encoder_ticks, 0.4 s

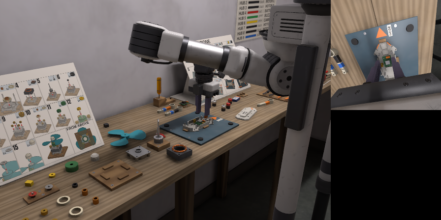R joints -48 104 98 133 85 75 7, 576 -106 59, 0 0 -100, -100 0 0, 31. Torso joints 610. Base. Camera -121 801 504, 66 -66 -36, -71 -70 0
1503,3233,3160,3560,3010,2897,2123,31,610,0,0,2048

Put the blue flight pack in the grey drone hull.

1670,3242,3143,3458,2966,2919,2032,31,610,0,0,2048
